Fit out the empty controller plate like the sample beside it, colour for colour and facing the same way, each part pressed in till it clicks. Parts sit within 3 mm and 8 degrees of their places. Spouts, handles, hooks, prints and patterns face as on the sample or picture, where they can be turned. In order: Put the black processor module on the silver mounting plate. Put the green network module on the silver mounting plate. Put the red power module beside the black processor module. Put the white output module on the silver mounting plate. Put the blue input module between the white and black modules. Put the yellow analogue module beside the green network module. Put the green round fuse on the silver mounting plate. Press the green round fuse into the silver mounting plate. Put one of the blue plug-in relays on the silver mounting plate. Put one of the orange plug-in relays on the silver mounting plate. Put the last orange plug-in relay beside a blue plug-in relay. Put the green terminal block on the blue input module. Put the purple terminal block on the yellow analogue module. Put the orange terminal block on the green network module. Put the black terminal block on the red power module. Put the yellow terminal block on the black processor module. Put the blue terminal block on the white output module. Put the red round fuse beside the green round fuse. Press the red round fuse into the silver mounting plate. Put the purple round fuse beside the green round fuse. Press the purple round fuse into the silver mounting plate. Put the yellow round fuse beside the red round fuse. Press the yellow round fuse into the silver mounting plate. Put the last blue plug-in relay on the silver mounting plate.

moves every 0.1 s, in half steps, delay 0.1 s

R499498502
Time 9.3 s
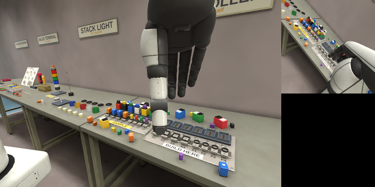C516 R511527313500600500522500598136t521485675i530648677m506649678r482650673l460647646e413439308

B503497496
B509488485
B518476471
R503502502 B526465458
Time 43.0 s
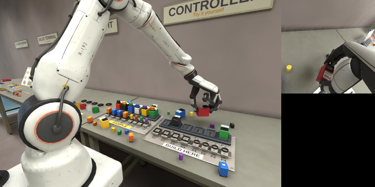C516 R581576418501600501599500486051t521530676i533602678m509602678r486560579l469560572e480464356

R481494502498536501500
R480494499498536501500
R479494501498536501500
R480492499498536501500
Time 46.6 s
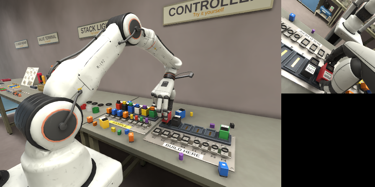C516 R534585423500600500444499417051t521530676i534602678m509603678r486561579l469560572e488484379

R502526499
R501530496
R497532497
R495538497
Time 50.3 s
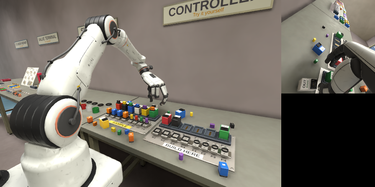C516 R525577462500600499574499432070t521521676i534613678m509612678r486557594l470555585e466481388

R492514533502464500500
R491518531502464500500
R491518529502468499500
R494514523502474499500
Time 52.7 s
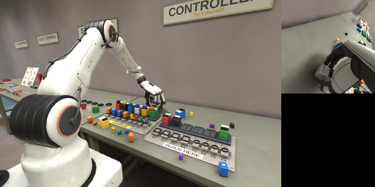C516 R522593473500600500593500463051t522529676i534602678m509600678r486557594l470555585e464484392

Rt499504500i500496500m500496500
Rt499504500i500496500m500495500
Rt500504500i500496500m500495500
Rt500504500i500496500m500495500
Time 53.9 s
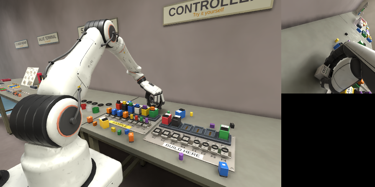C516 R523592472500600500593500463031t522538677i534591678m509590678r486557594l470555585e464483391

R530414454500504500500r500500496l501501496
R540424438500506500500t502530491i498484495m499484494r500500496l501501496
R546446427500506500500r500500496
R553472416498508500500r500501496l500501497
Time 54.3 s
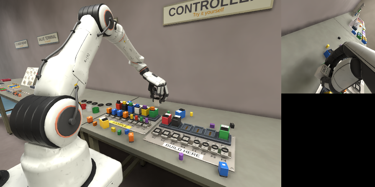C516 R530574461500600500592500460029t522540676i534590678m508589678r486557587l471557578e465471378

R559490407498508500500r500501496l500501497
R559498407500508500500
R560498405500508500500r499501496l500501497
R557498407499508498500
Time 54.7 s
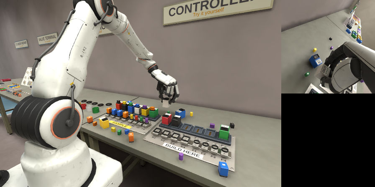C516 R543572442500600501589501455029t521539676i534590678m508589678r486558583l470558575e468464367

R560498405499508498500
R559498407498508500500m500485493r500502499l500501499
R559502407498508500500
R556516413499508498500
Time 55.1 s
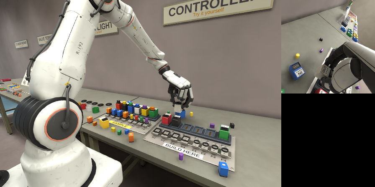C516 R556572421499600501586501450029t521539676i534590678m509589678r486559580l469559573e470461358

R551532416499508498500r499502499
R544544428499506498500
R536546443499504498500
R524536459499504498500
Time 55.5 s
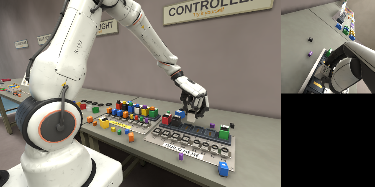C516 R565578406500600500584500446029t521539676i534590678m509589678r485561579l469560572e474461355

R515522473
R507508489
hold
hold
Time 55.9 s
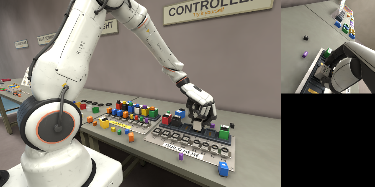C516 R569584400500600500583500445029t521539676i534590678m509589678r485561579l469560572e477462355

hold
hold
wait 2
R496498499
hold
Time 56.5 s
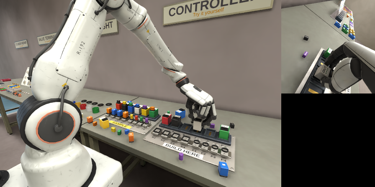C516 R569584400501600500583499445029t521539676i534590678m509589678r485561579l469560572e477462355

R498498500
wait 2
R500506498498498501500
R500516498496496501500
R500526498
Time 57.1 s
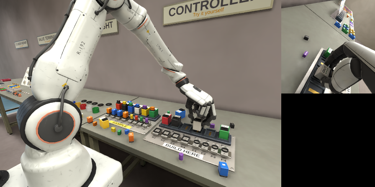C516 R569586400500600498584499445029t521539676i534590678m509589678r485561579l469560572e478463357

R499530498
R497534495
R495540495
R495538495
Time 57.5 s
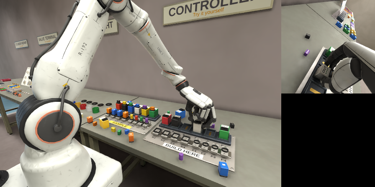C516 R570589400501600498584498446028t521539676i534589677m509589677r485561579l469560572e479464358

hold
R495530495
hold
R495528497t502524493i499490497m499490496
R495520497t501508498i500497499m500496499
R495510497t500499500i500501500m500500501
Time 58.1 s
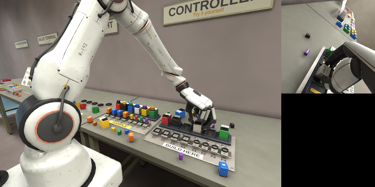C516 R570589400501600498584498446029t521538676i534589677m509589676r485561579l469560572e479464358

R495502497t500499500m500501500
R495498497t500498500i500501500m500501500
R497496497t500498500i500502500m500502499
R497492497t500495500i500506500m500506500r500499502l500499502
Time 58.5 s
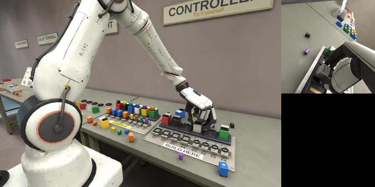C516 R569589400500600498584499446034t521536676i534592678m509591677r485561579l469560572e479464357

R498474500500498500500t500490500i499514500m500514500l500500504
R497454505500496500500t500486500i500517500m500517501r500497508l500498505
R496436516500488500500t500485501i500517501m500517501r500498505l502497508
R493436527500480500500t500491500r501496506
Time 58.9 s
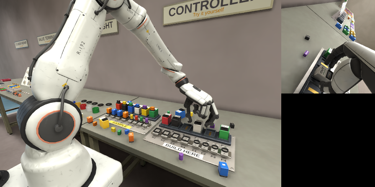C516 R569583401500600498586499448063t521524676i534608678m509608677r486558585l468558577e477462356

R493458539500472500500i500505500r501498505l501498504
R491484547500466500500m500502500l500500503
R490498549502464500500r500500503l500500502
R490498549502464500500r499501502
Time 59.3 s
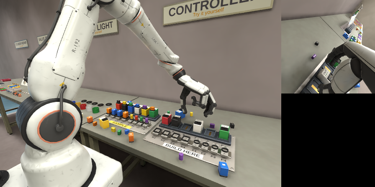C516 R567575411501600497596499472077t521517676i534616678m509616678r487556592l469556584e472459353

R488498549502466500500r499501502
R488498549504466501500
R490498549504464501500
R490498549502466499500
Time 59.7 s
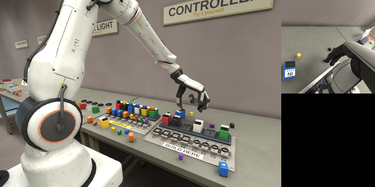C516 R565575422500600498600500499077t521517676i534616678m509616678r486557593l469556584e471459353

R490502549502466499500
R490504549504464501500
R491508547504464501500
R490510549504466501500
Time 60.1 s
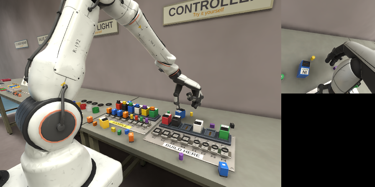C516 R563576433501600499597499525077t521517676i534616678m509616678r486557593l469556584e472460355

R490514549502466500500
R491514547502466500500
R492516541504470501500
R494518532504476501500
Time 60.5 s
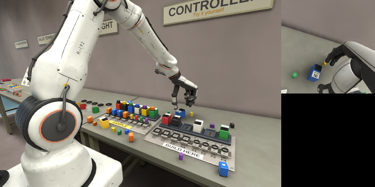C516 R561580444501600499587500549077t521517676i534616678m509616678r486557593l469556584e475463358

R497518522504484501500
R499514514502490500500
hold
hold
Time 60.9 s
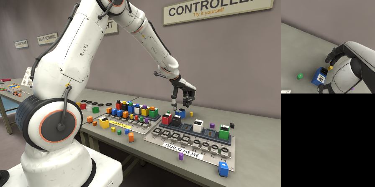C516 R561583448501600499583500556077t521517676i534616678m509616678r486557593l469556584e477464360

hold
R497520497502500500500t500503500i500497500m500497500
R496540499t500505500i500495500m500495500
R498546500t500505500i500495500m500495500
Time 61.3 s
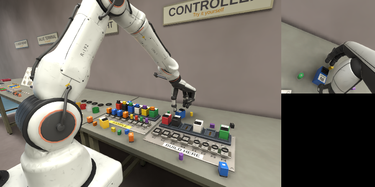C516 R560586448500600500583500556074t521519676i534614678m509614678r486557593l469556584e477465361

R500536500t500504500i500495500m500495500
R499524498t500504500i500495500m500495500
R499512498i500495500m500495500
Rt500503500i500495500m500495500
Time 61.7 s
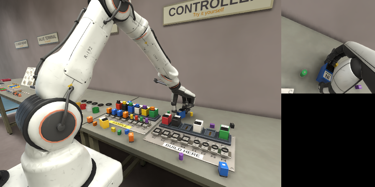C516 R560594448500600500583500556061t521525676i534606678m509607678r486557593l469556584e480467364

Rt500504500i500495500m500495500
Ri500495500m500495500
Rt500499500i500495500m500499500
Rt501510498i499496499m500496498r500500499l501500499
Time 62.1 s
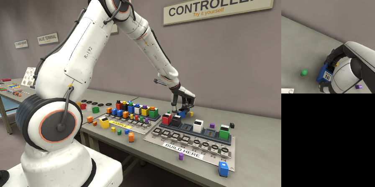C516 R560594448500600500583500556055t521526677i534602678m509602678r486557593l469556584e480467364

R499496498t502523496i499492498m499491497r500500496l501501496
R499484496500504500500t502533493i498487497m499486496
R500472492500512500500t502530493r500500496l501501496
R499472487500524500500t502531493i499484497m500484496r500501496l501501497
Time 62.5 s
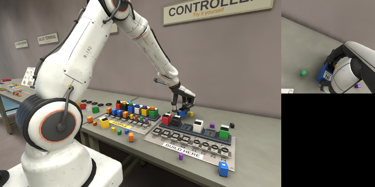C516 R560591447500600500585500553051t522529676i533602678m509602678r486557589l470557580e479466363

R498478483500532500500m500484495r500501496l501501497
R498480481500536500500r500501496l500501497
R497480479498538500500
R497480479498538500500r500501496l500501497
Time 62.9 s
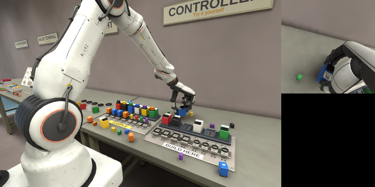C516 R560586443500600501596500529051t521529676i534601678m509601678r486558584l470558576e476464362

R496480481498538500500
R496482481498538500500r500501497l500501497
R499482479500538500500r499502498
R499482479500538502500
